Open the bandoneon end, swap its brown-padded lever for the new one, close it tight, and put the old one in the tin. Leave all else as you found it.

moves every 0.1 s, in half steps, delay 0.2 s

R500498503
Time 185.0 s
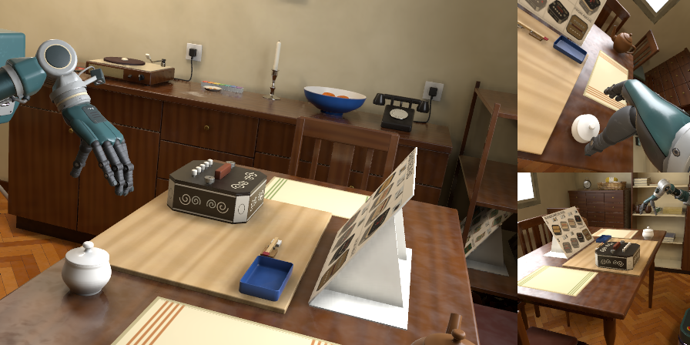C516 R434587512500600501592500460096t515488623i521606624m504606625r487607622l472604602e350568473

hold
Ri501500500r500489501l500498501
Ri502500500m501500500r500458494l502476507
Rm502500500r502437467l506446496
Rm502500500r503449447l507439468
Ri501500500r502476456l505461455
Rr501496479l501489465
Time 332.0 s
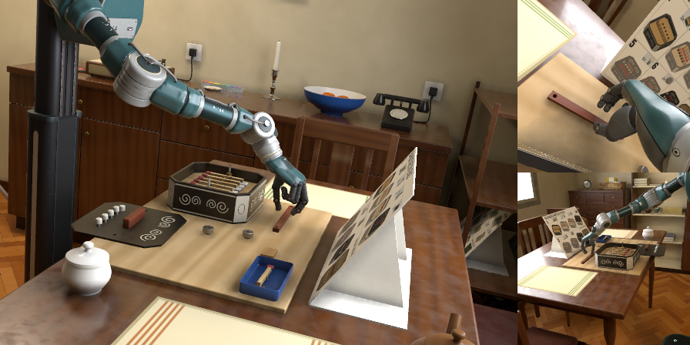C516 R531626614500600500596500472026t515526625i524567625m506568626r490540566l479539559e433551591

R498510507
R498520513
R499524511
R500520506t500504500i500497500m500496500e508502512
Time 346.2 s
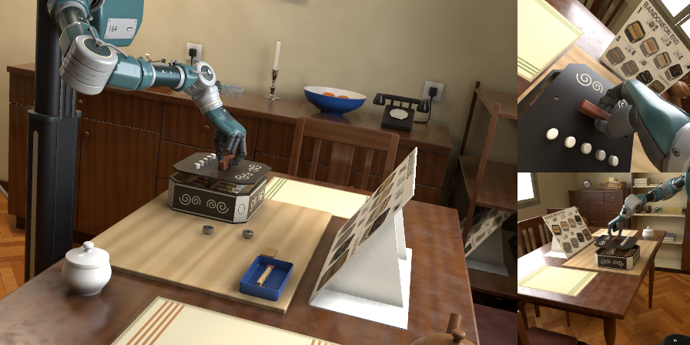C516 R489601622497600502596503471014t515532625i524561625m506561625r490543556l478542551e411543565

hold
hold
hold
R494500515
R490502529
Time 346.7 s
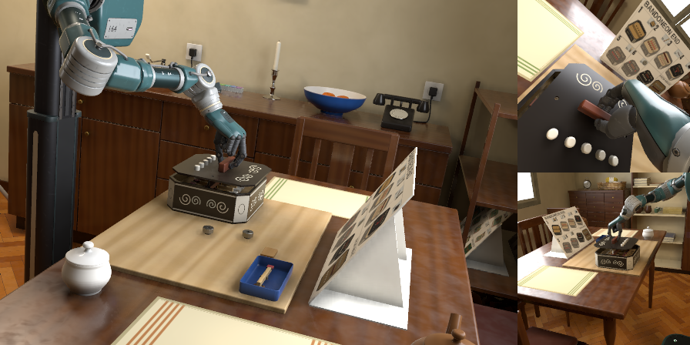C516 R489602622498600502596503471014t515532625i524561625m506561625r490543556l478542551e411544566

R489502533500498500500
R489504527
R493508519
R496510511
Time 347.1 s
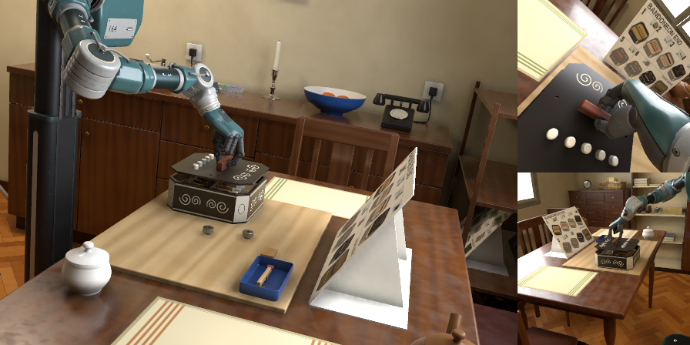C516 R487603627498600502596503472014t514532625i524561625m506561625r490543556l478542551e412546567

R498510504
R500508503
hold
hold
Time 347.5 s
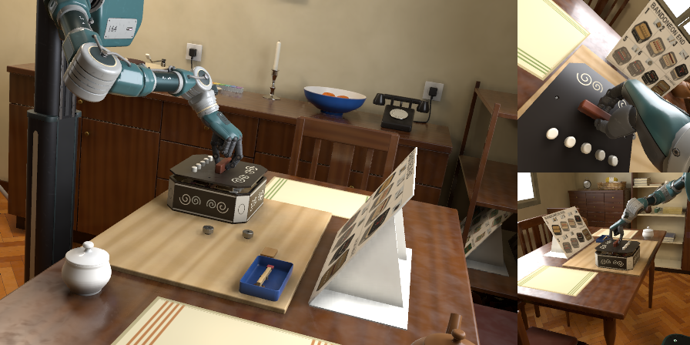C516 R487605628498600502596503472014t515532625i524561625m506561625r490543556l478542551e412547568

hold
hold
R498508504i499493497
R498520504t501509497i499495498m500496498
R500520503500502500500t500503499i500498499m500499499
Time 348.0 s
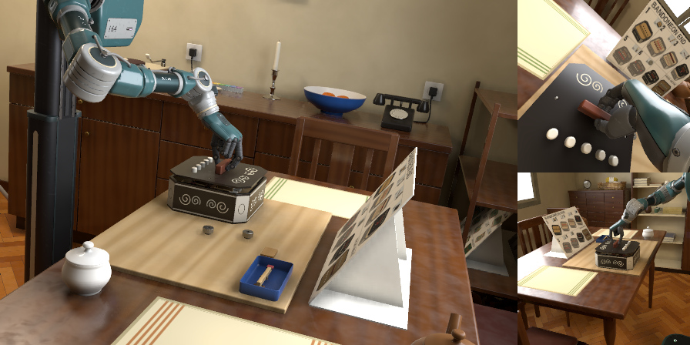C516 R487606629498600502596503472014t514532625i524561625m506561625r490543556l478542551e412548569

R500510503t500499500i500501500m500501500
Rt500499500i500502500m500502500
Rt500499500i500502500m500502500
Rt500498500i500503500m500503500
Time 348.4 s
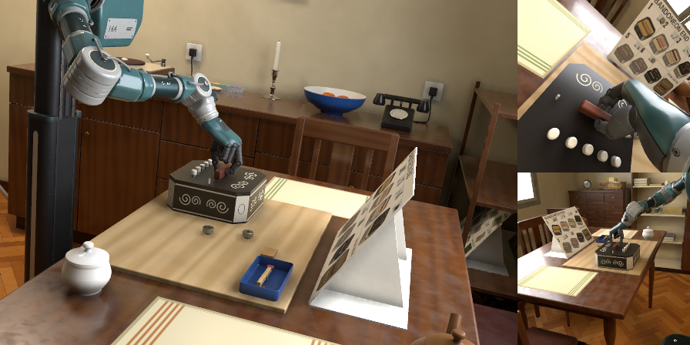C516 R487609629498600502596503471016t514531625i524562625m507562625r490543556l478542551e412550570

Rt500494500i500505500m500505500r500499501l500499501
R498500501t501493499i500507500m500506500r500499502
Ri500505500r500498506l501498505
Rt501498500r500499504l501499503
R500490503r500497504l501499506
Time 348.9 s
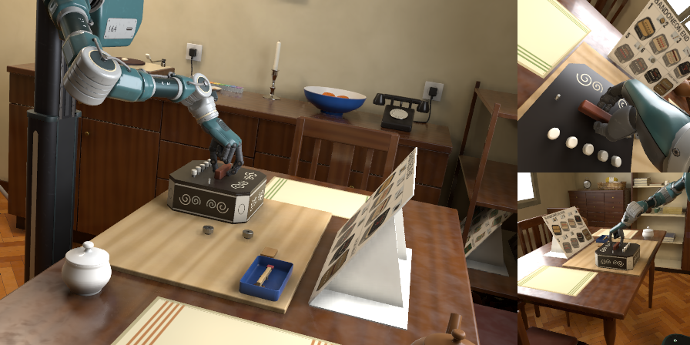C516 R487609629498600502596503471027t514526625i524567625m507568625r490542557l478541551e412550570

R498470501r500499505
R499452483t500498500i500502500m500503500l500499504e498468479
R496442451r500501503
R493452420499498498500
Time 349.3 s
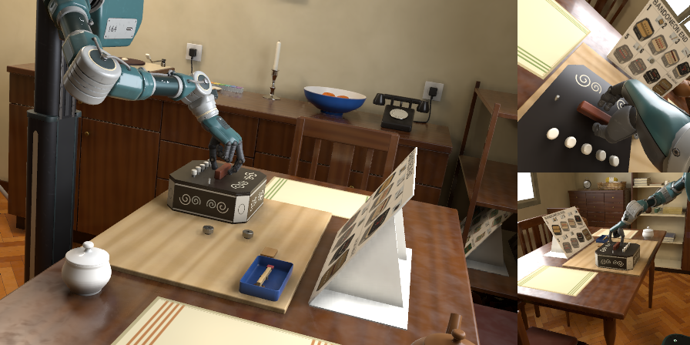C516 R487607629498600502596503471031t515524624i524570625m507570625r490539563l479540557e412549569

R490472398499496498500
R491488390
R492498389499498498500e435458463
R493510393499498498500
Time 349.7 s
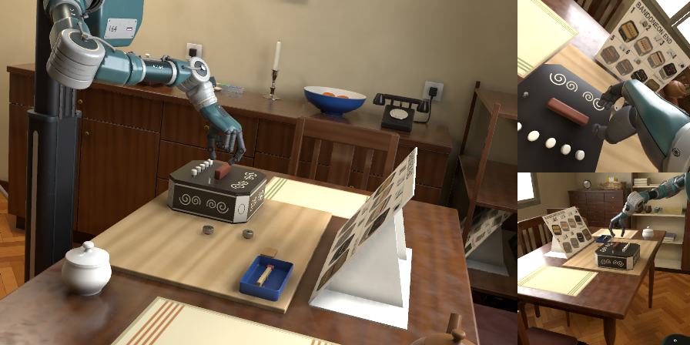C516 R486597613499600501596502472036t515522624i524572625m507573625r490540566l478539559e403539560

R490524396497498500500
R491548408499498498500
R493574427499498498500
R494590453
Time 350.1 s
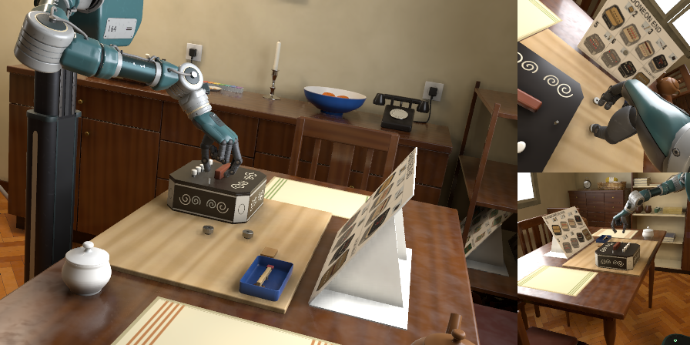C516 R484600589499600500597501474036t515522624i524572625m507573625r490540566l478539559e390533554

R496586474
R498568491499500498500e509526511
R497546500
R498526501
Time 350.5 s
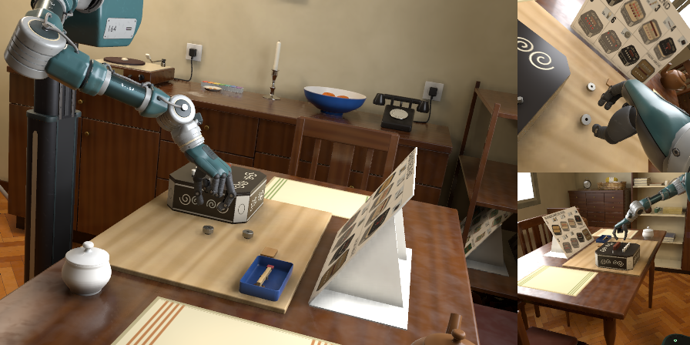C516 R483617577499600500597501475036t515522624i524572625m507573625r490540566l478539559e387537555

R500514503
R500506503
hold
hold
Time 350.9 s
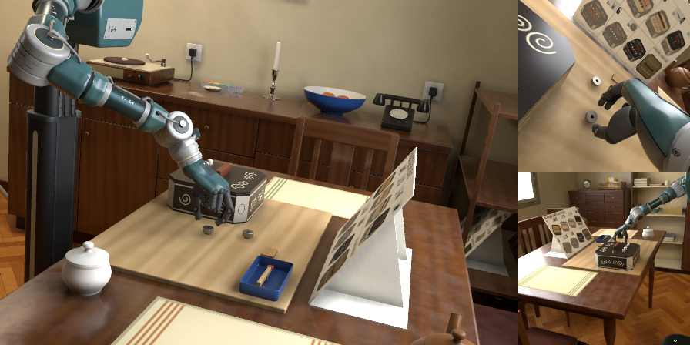C516 R483624576500600500597500475036t515522624i524572625m507573625r490540566l478539559e388540556

hold
R501510507
R501522510
R501524510
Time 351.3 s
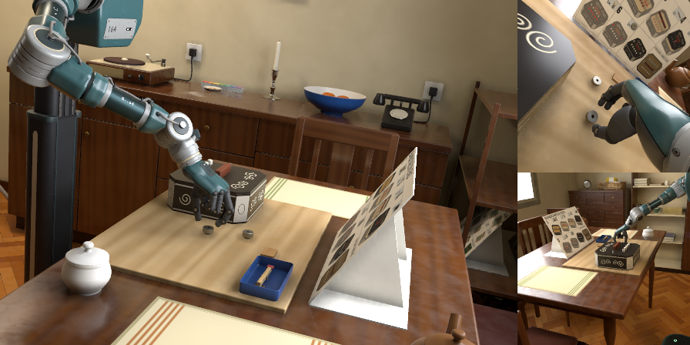C516 R483625576500600500597500475036t515522624i524572625m507573625r490540566l478539559e388541556

R501520504t500503500i500498500m500498500
R500516503t500505500i500496500m500496500
R498510501t500505500i500496500
Rt500505500i500496500m500496500
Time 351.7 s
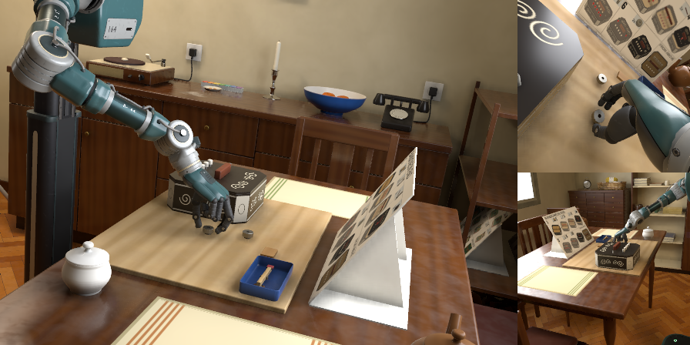C516 R484630577500600500597500475033t515523624i524571625m507572625r490540566l478539559e390543558

Rt500504500i500496500m500496500
Rt500504500i500496500m500496500
Rt500504500i500496500m500496500
Rt500499500i499500500m500496500
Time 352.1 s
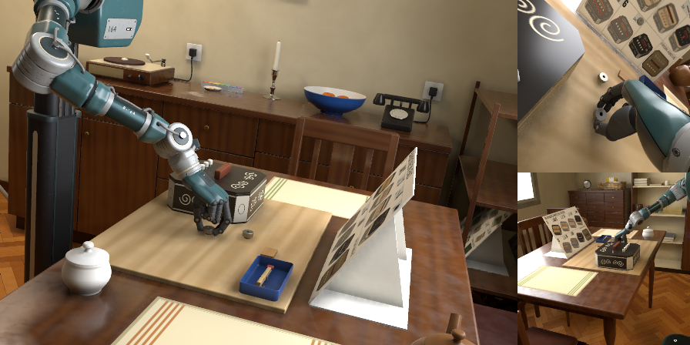C516 R484631577500600500597500475023t515528624i524566625m507567625r490540566l478539559e390544558

Rm500496501
Rt500503499i500499500m499500500
Rt501511498i500495499m500498499r500500499l501500499
Rt501517495i499492498m500496497r500500497l501500497
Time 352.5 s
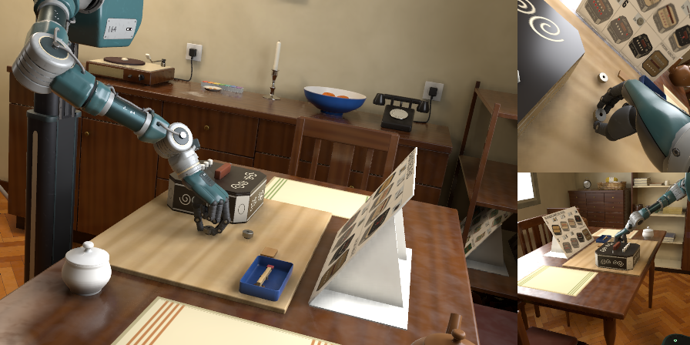C516 R484631577500600500597500475022t515527625i523565625m507563626r490540566l478539559e390544558

Rt501510498i499495499m500497499
Rt501510497i499494498m500496498r500500497
Rt501511497i499492498r500500497l501500497
R500494503t501512497m500495498
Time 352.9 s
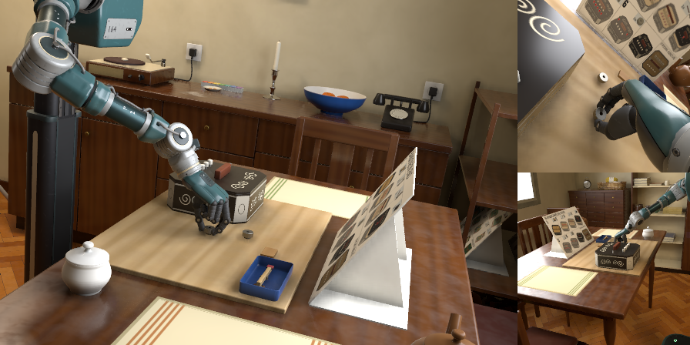C516 R484631577500600500597500475018t515531624i524565626m506563625r490540563l479539557e390544558

R500472503r500500497
R500444503500498500500r500500497l500500498
R498410504500492500500
R498388510500484500500e485436473
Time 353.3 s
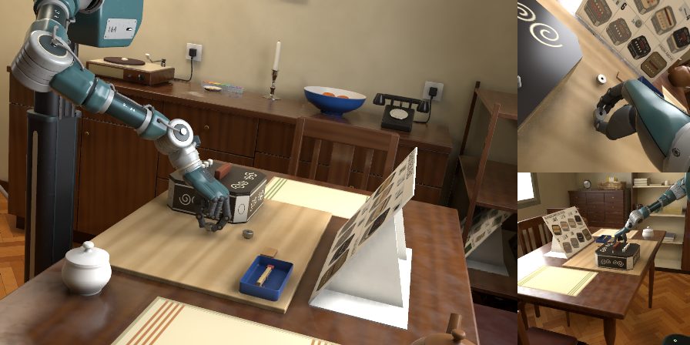C516 R484627577500600500597500475018t515531624i524564626m507563625r491540560l480539554e389543558

R497384515500468500500t501513496i499491497m499495498r499501498l500501499e485426473
R497398521501452502500t502515495i498490497m499494498e486430478
R495434525501442502500t502517495i498489497l500501499e500436484
R496466527501438502500t502518495i498489497m500493498r500502499l500501499e518438490
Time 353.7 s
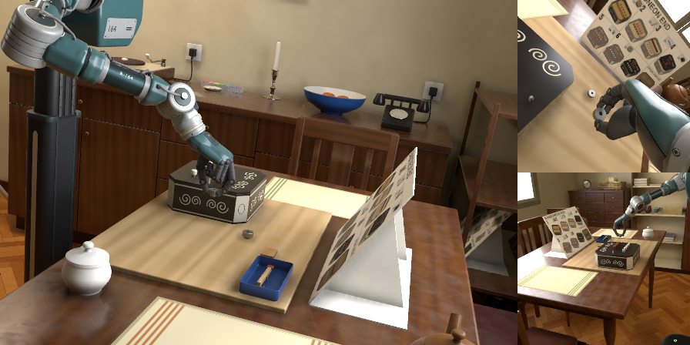C516 R483605579500600500600500492017t515531624i524564625m506562624r490540557l479540552e386531552

R497482524500438500500t502518494e523442493
R498488523500438500500l500501499
R497494524500436500500
R496498527500436500500e524510506
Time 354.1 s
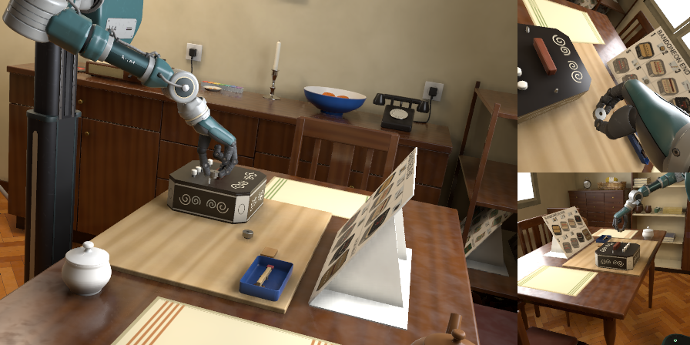C516 R483598584500600499593500537016t515532624i524564626m506562625r490542556l478541551e388518550

R495500528500430500500e532518510
R496500535501416502500e544528515
R494500539501402502500e563530522
R494498542500394500500e577522529
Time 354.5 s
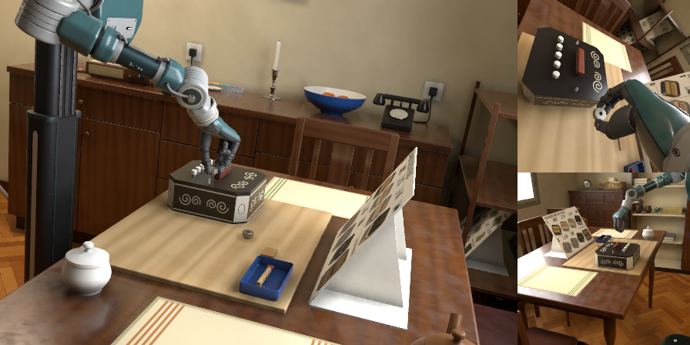C516 R482597589500600499564501577016t515532624i524564626m506562625r490542556l478541551e393518551

R492498543500392500500e586518537
R492498543500390500500e593512545
R494500542498390501500e594506552
R494500542498392501500e589502556
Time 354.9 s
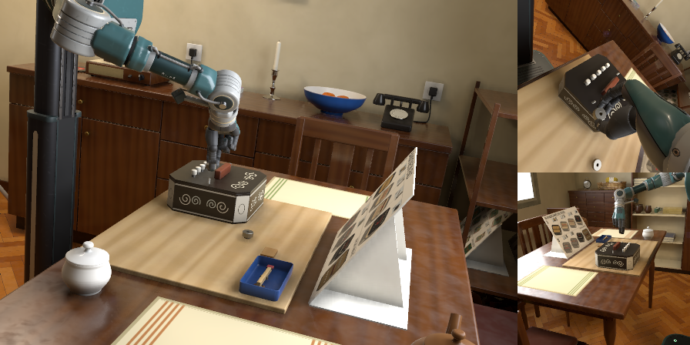C516 R481597598501600500491500600016t515532624i524564626m506562625r490542556l478541551e408523557

R492500541498392501500e583498558
R492500541498392501500t503517495i498488496m500493497r500501500e577494560
R494502539496394501500
R494508536496402501500
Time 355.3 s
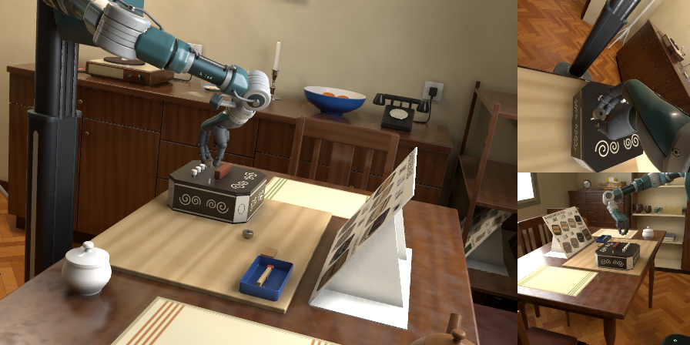C516 R479597606501600501422500563016t515532624i524564626m506562625r490542556l478541551e426524568

R495516531497416500500
R496522519498446501500
R496522511498474501500
R498516504499490498500t502517494m500495497e509502511
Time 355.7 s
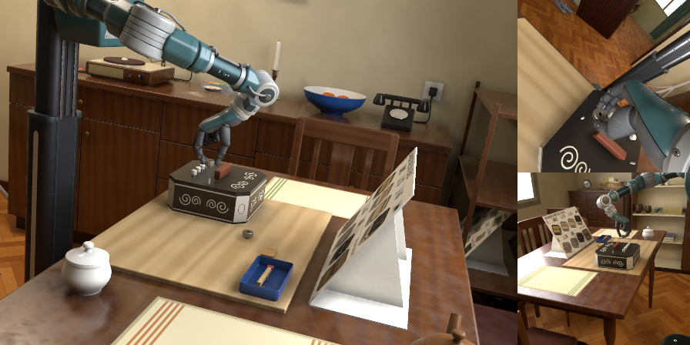C516 R478600614500600501400500501016t515531624i524564625m506561625r490543556l478541551e437524578

R498510501t501512496i499491497m500497498
R500504503m500497499
hold
hold
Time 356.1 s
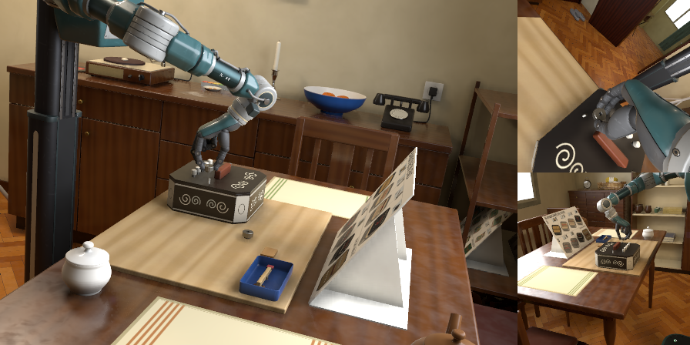C516 R478603614500600500400500494017t515531624i524564625m507562624r490543556l478541551e439524581

R501502492
R504506481
R503508479
R501508486
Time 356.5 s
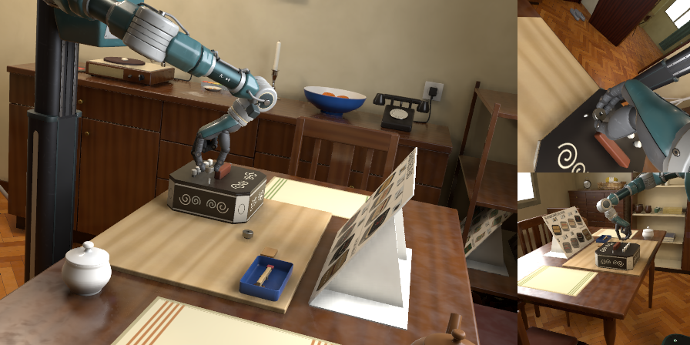C516 R478604612500600500400500494017t515531624i524564625m507562625r490543556l478541551e439525581

R500510494498500501500
R500512500
R498512504
R498508504
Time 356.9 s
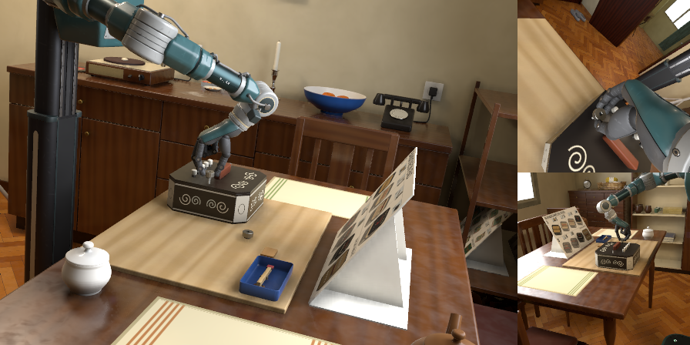C516 R479606609500600500400500494017t515531624i524564625m507562625r490543556l478541551e439526581

Rt503513497
R497500503
hold
hold
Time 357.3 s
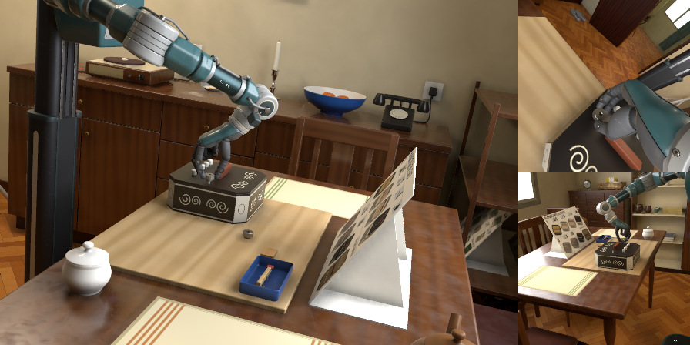C516 R479608610500600500400500494017t515531624i524563625m507561625r490543556l478541551e439527581

R498504501
R498508501500506500500
R500506503500532500500
R500502503500564500500t502516495i498491497e481512484
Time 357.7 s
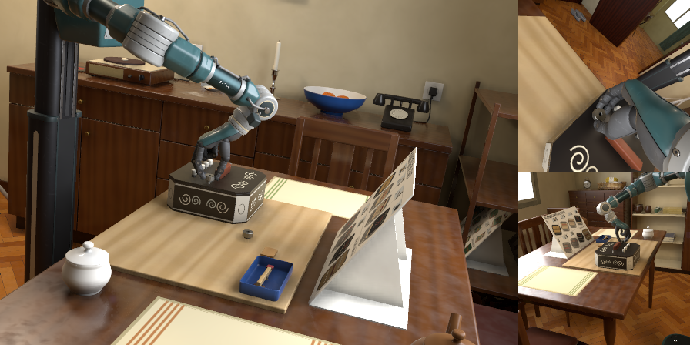C516 R479608610500600500400500494017t515530625i524563625m507561625r490543556l478541551e439527581

R498504501499594498500t503518494i498490497m499496498
R500504500499612498500t503520494i498489497m499495498e451516455
R500502500502620499500
R500502500502622499500t504519494m500495498e421510438
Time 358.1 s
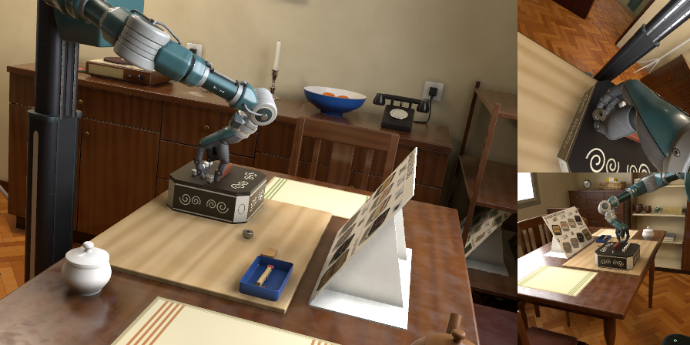C516 R480609609500600499411500545016t515531624i524563625m506561624r490543556l478541551e435529578

R498504501502622499500
R498504501500622497500e407498440
R497504500500618497500
R497502500502612499500e419482456
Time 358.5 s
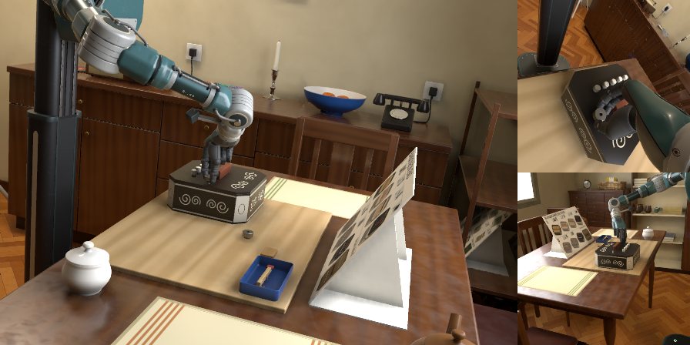C516 R480609609500600499479501598016t514531624i524563625m506561624r490543556l478541551e419531565

R497502500502592499500e449472470
R498504501502570499500
R498504501499558498500
R497502503499556498500
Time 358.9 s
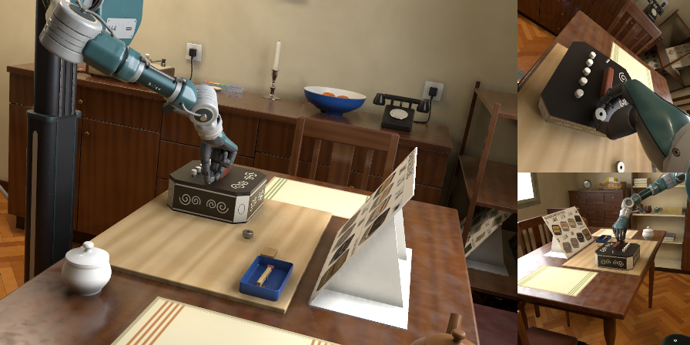C516 R480609608499600500550501587016t514531624i524563625m506561624r490543556l478541551e404527556

R497502503500554500500
R495504504502554499500e468528496
R495504504502556499500e452564502
R497502503499558498500e452574509
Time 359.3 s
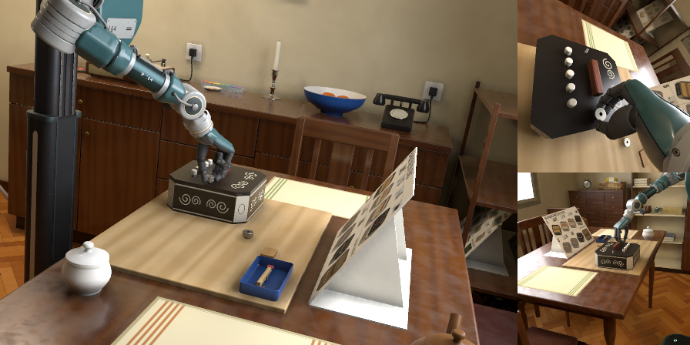C516 R480609608499600500580501560016t515531624i524563625m506561624r490543556l478541551e401522554

R497502503497560500500
R497504503497574500500
R497504503499588498500
R496502501499602498500
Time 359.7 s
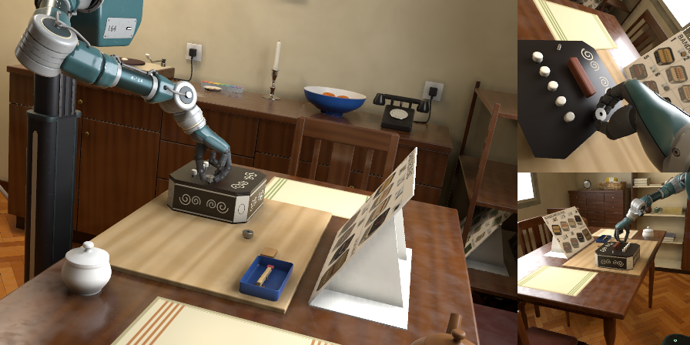C516 R479609608499600500598501521016t514531624i524563625m506561624r490543556l478541551e392535555

R497504503499614498500
R497504503499610498500t502510497i499494498m500498499
R497502503499596498500t499500500i500499500m500501500e551556557
R497504503497568500500t500499500i500501500
